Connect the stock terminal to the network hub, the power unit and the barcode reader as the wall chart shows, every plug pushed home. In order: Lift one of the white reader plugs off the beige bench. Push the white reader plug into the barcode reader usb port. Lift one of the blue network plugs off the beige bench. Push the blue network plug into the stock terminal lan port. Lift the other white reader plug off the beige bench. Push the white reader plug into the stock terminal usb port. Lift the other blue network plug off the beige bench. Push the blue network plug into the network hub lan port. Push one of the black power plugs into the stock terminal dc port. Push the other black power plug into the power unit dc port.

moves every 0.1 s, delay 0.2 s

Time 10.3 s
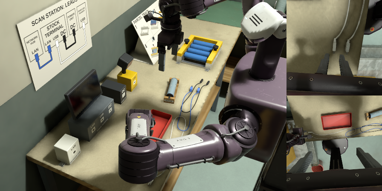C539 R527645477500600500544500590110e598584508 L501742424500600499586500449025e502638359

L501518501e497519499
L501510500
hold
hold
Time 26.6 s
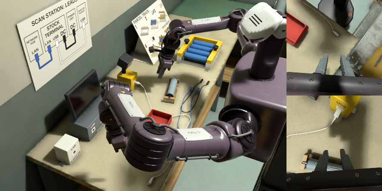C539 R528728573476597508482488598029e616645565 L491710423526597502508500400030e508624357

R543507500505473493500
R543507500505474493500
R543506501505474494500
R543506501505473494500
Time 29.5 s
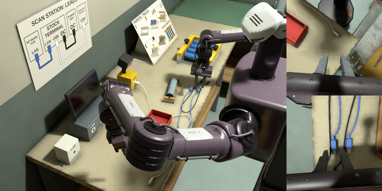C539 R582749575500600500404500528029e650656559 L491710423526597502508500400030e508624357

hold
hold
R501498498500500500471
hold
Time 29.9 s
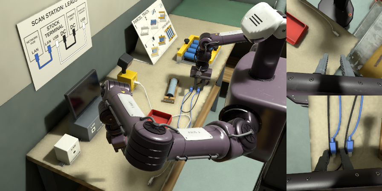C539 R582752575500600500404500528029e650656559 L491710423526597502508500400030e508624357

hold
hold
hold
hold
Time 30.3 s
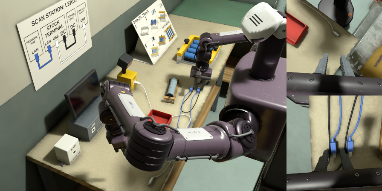C539 R582751575500600500404500528025e650656559 L491710423526597502508500400030e508624357

hold
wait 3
R499488496500499500500 L505499505499496497503
R497476492500498501500 L509499511498492494500
R495470490500498501500 L512498516497489492500
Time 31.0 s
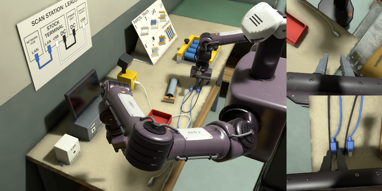C539 R582751575500600500404500528012e650656559 L491710423526597502508500400030e508624357

R494469488499497501500 L514498519496486491500e493496519
R490469485499495502500 L515497522496484490500e494495521
R484472478499492504500e497494502 L518497527495481487500e492502520
R479475472499489506500e495492503 L521496532495477485500e490511519
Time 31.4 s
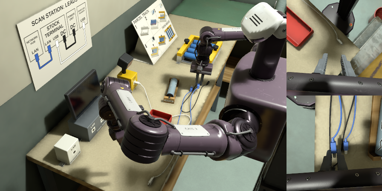C539 R580739571498600500403498524012e652656558 L496709430536593502524493403033e505624364

R474479466499486507500 L522496535494475483500
R470480464499484508500 L523496536494474482500
R469481464498483509500 L523495538494474482500
R470482463498483509500 L522495539494474483500
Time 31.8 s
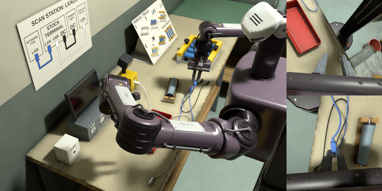C539 R571729560490600498401491508012e650654559 L505708445554584510551477417033e501628371

R471482463498484509500 L522495539493474483500
R470481463498484509500 L522495539493473482500
R470481463498483509500 L521495539494473482500
R470482462498483509500 L520495539494473483500
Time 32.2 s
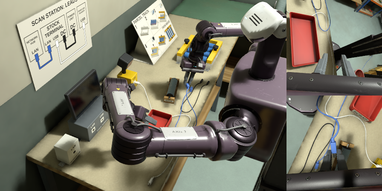C539 R557721544479597491404477483012e644653561 L514706462568569526569453446033e497641373

R471482462499484508500 L520494540494473483500
R472482464499485508500 L520495540494473482500
R476484470499487507500 L519495539494473482500
R482488476499489506500 L518495539494473483500e503529504
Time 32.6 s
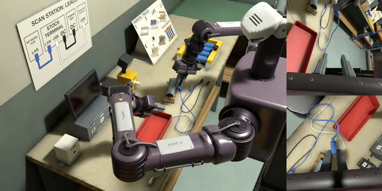C539 R544713528470594482415465461012e634653564 L523704480569554547568430481033e496657372

R491493486 L517498537495475485500e503524507
L516501533496478486500
R501500500499500501500 L514504526496483489500
R501500500 L511506519497488493500
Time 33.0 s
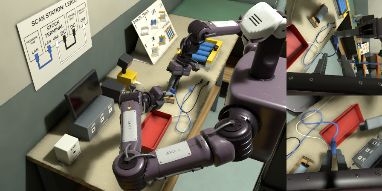C539 R536708517465591476425458448012e626652565 L531703498559543568549414512033e497670374

L506504510
hold
L500499498501499500500
hold
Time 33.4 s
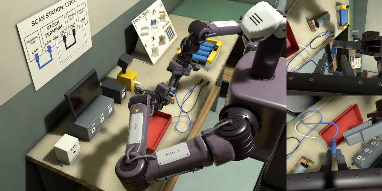C539 R536708518465590476426457449012e627652565 L536705507551540576535409524033e498676378

hold
hold
hold
hold
L505504507499500501500
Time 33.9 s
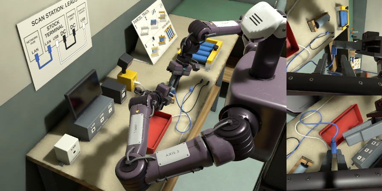C539 R536708518465590476426457449012e626652565 L536705507551539577534409524033e499677377

L510509514
L511509516500501501500
L510507513
L506503506
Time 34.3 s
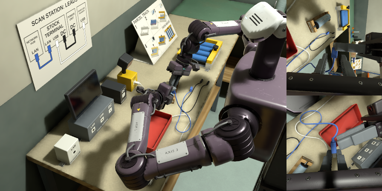C539 R536708518465590476426457449012e626652565 L538707511551540576535410524033e498678381

L502500500
L500499498
L500499498500500500467
hold
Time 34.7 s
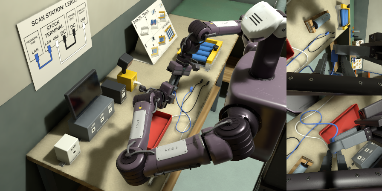C539 R536708518465590476426457449012e626652565 L540709514551540576536410524033e499679386

hold
hold
hold
hold
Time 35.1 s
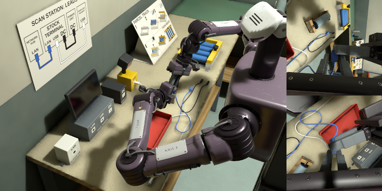C539 R536708518465590476426457449012e626652565 L540709514551541576536410524019e498679386

hold
hold
R501499498500500500516
hold
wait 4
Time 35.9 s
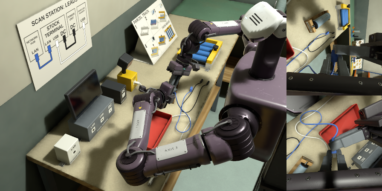C539 R536708518465590476425457449012e626652565 L540709514551541576536410524015e498679386

hold
hold
R503493501
R508480504501500499500
R511476506503500496500 L496501497498499502500
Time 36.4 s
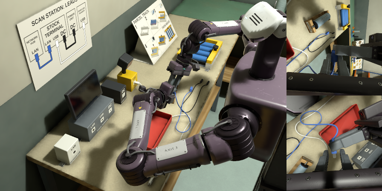C539 R536708518465590475425457449028e626652565 L540709514551541576536410524015e498679386

R510480506506499492500e483481500 L487503492495497504500e496488497
R506492505509499487503e470468499 L476505487493495506500
R499512502512500482500e451460494 L464508482489494510500
R495528499514501481500e440462488 L455510478485493513500
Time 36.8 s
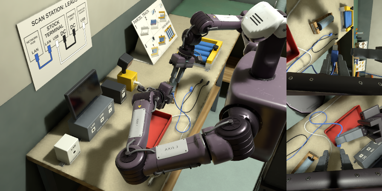C539 R540699521473594481423467446028e625648565 L536710512547546575539413530015e498677385

R495527499512501484500e447473486 L451511477484492514500
R497518499508500490500e463485487 L452511476484491514500
R501508500504500495500 L453510476484491514500
L453509476483491514500
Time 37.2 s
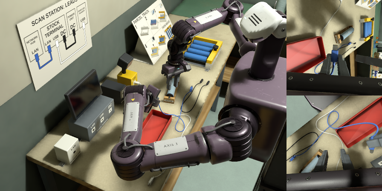C539 R538709521498600498418497443031e603633561 L516715503528569567549430552015e495667382

R502499499 L453509476483491514500
L452510475484491514500e497479513
L450510474484491514500
L451508474484492514500
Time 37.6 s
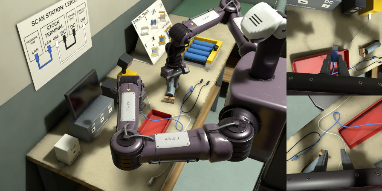C539 R538711521501600500418501443031e599631559 L494719493503587550552456573015e494658383

L453509475484492514500
L456511478485492513500
L463518483488494510500
L471525490492496507500
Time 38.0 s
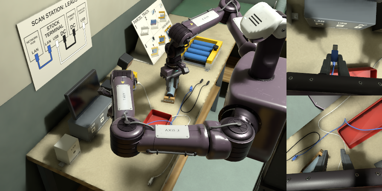C539 R538711521501600500418501443031e599631559 L472724481479594526548486587015e494651389

L481530496496498504500e500509516
L489531501499499502500
R501499499 L493529503
L495523502
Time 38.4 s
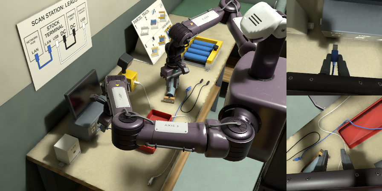C539 R538711521501600500418501443031e599631559 L460735478470594515544500590015e494652396

L498512500
L500502499500500500500
L501499499
hold
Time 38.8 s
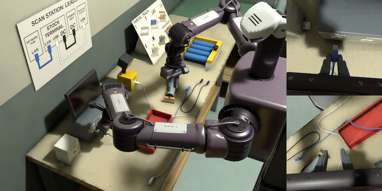C539 R538711521501600500418501443031e599631559 L458743479470594515543500590015e495657399

hold
hold
hold
hold
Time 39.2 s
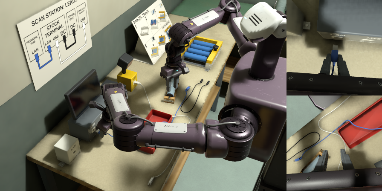C539 R538711521501600500418501443031e599631559 L458743479470594515543500590015e495657399

R501500498
hold
hold
hold
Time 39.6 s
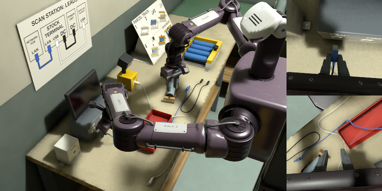C539 R538711521501600500418501443031e599631559 L458743479470594515543500590015e495657399

hold
hold
hold
hold
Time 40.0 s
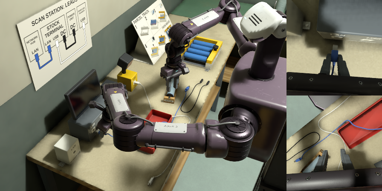C539 R538711521501600500418501443031e599631559 L458743479470594515543500590015e495657399

hold
L499499500
L497499501
R501499499 L497500502
L497500502
L497499502
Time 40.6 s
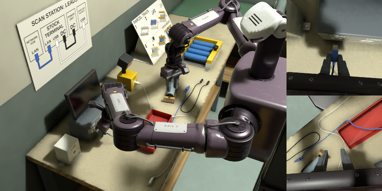C539 R538711521501600500418501443031e599631559 L457743480470594515543500590015e495657400

L496499502
L496499501
L496499501
L496499501
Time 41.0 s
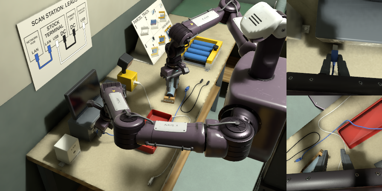C539 R538711521501600500418501443031e599631559 L456744481470594515543500590015e495657402

L497499502
L496499502
L495498502
L495498502
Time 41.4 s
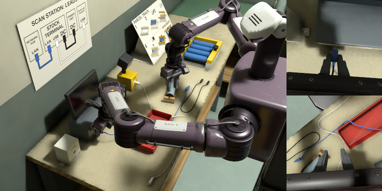C539 R538711521501600500418501443031e599631559 L454744482470594514543500590015e495658403

L494498502
L493498502
L492498503
L490498504501500502500
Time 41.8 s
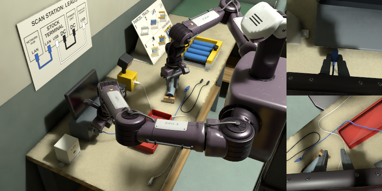C539 R538711521500600500418501443031e599631559 L453744482471595514544500590015e496658405

L489498504
L488498505
L489498504
L500500499501500501500
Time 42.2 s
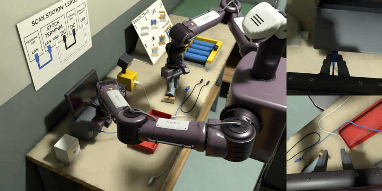C539 R538710521500600500418501443031e599631559 L452744483471595513544501590015e496658407

L499499499
hold
L499499500
hold
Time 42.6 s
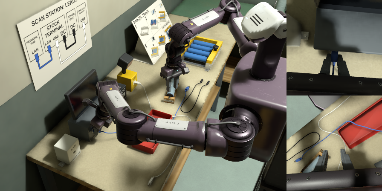C539 R538711521501600500418501443031e598631559 L451744483471595514544501590015e496658406

hold
L501499499500500500500
hold
hold
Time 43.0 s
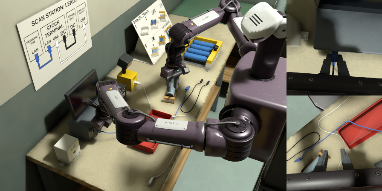C539 R538711521500600500418501443031e599631559 L451744483471595514544500590015e496658406

hold
L501499499500500500517
hold
hold
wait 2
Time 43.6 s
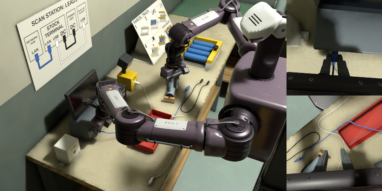C539 R538711521501600500418501443031e599631559 L452744483471595514544501590015e496658406

hold
L501497498
L504486497501501501500
L507473495501502501500
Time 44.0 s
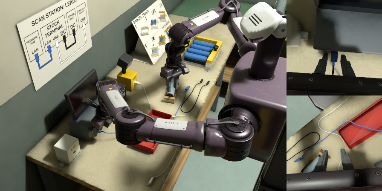C539 R538711521501600500418501443031e599631559 L452744483471595514544501590032e496658406

L513463491499505501500
L519459486498509500493
L526469476497516499500e498481471
L532483467495522498500
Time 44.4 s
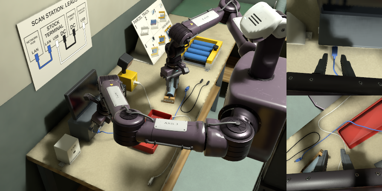C539 R538711521501600500418501443031e599631559 L455733481470594515548501588032e495653401

L535494462493525498500e501489464
L535500461493527498500e503488466
L536504459493528498500e505492465
L537505459494528498500e507496465
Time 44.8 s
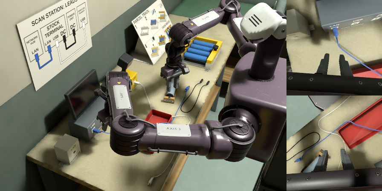C539 R538710521501600500418501443031e599631559 L467724469476596517572506569025e494646385

L537504459493528497500
L536504459493528498500e510494470
L536504459493528498500e511492471
L536503459493528498500e513489472
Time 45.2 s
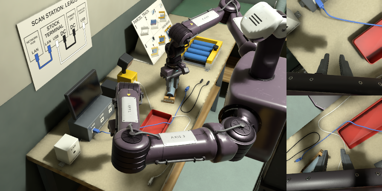C539 R538711521501600500418501443031e599631559 L483726451486598515594509533025e498643369

L536503459493528498500e514489474
L536504459493527497500e513498477
L532509464494525498500e511503480
L526515470495522498500e508506486
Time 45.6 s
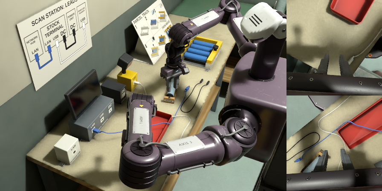C539 R538711521501600500418501443031e599631559 L498727433493599510599508489025e504639355

L516522481496516499500e501510495
L508529491497511499500
L503530497497508499500
L501526499498505500500
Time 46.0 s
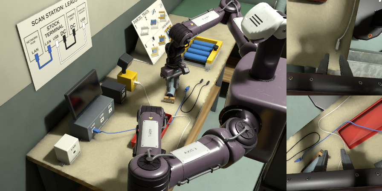C539 R538710521500600500418501443031e599631559 L509734420498600504591504458025e508642348

L501515500
hold
hold
hold
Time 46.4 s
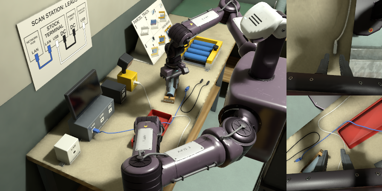C539 R538711521501600500418501443031e599631559 L510745420499600501587502450025e505646352

hold
hold
hold
hold
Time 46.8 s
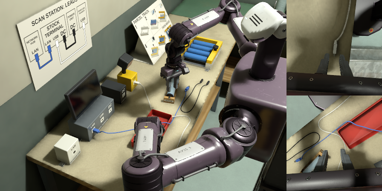C539 R538711521500600500418501443031e599631559 L510745419499600501587502450025e505646352

L501499501
L501499502
hold
hold
hold
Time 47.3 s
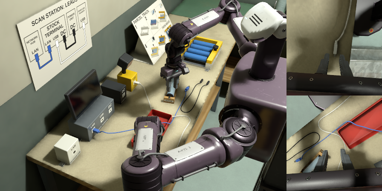C539 R538711521501600500418501443031e599631559 L510745420499600501587502450025e504646352

L502507498499501499500
L502514496
L501516497499501499500
L500515499
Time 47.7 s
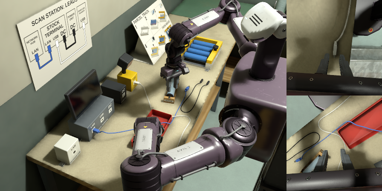C539 R538711521501600500418501443031e599631559 L510747420500600500586500449025e504646353

L500509500
hold
hold
L502499500501500500475
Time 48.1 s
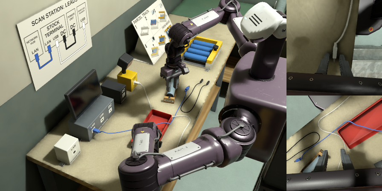C539 R538711521501600500418501443031e599631559 L510752419500600500586499449025e503649354

hold
hold
hold
hold
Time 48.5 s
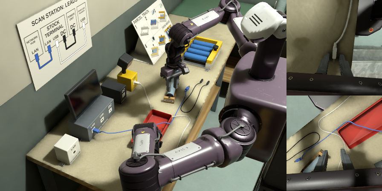C539 R538711521501600500418501443031e599631559 L510752419500600501586500449025e503649354

hold
hold
hold
hold
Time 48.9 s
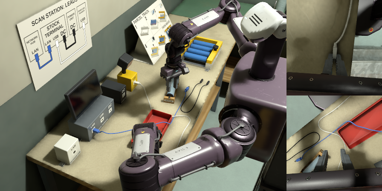C539 R538711521501600500418501443031e599631559 L510752419500600500586500449008e503649354

hold
R498497493498504498500e492493495 L501486500
R494494486495510495500e485486490 L501471500500501501500
R490489478493516492500e478480484 L500459499
R486487472491521489500e474477479 L501452499500501500500
R482484467488524487500e472479476 L500449500501502500500e509479492
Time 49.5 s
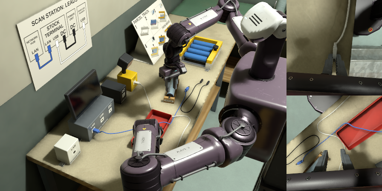C539 R536710518504600497414502449031e596628557 L510746419500600501586501448008e504647352

R480482464487526486500e474485478 L498449502501504501500e511471494
R479482463487528486500e475496483 L493450505502507502500e512471494
R479482464487528485500e479504488 L489451507504511502500e514475493
R479481463486528485500e481512494 L483453511506516503500e514480492
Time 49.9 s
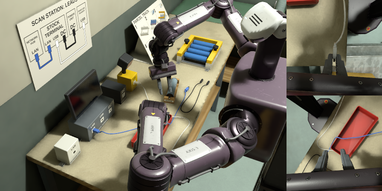C539 R528703504519595476403514482031e585619548 L509724420498600502584502445008e509637347

R478481462486528486500e484521500 L478457513508520505500e511489492
R477482463487528486500 L474462515509522506500e508496493
R476482464487528486500 L472466517510524506500e505499495
R476481464486528486500 L471470517510525507500e503500497
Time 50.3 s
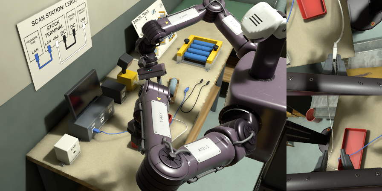C539 R518695487523583449409537518031e577623545 L502704424495599512568512428008e516629343

R475480464486528486500 L471472517510525507500
R475480464487528486500 L473474517510525507500
R474481465487528486500 L476476515509523506500
R474481466486529486500 L482481511507517505500
